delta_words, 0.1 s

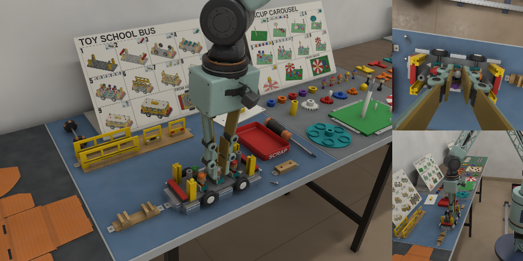R 58 502 638, -1 100 0, -85 0 -53, 20. Base. Camera 579, 1 54 84, 100 -2 0

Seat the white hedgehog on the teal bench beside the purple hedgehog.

R up 2 open 15 B500500500
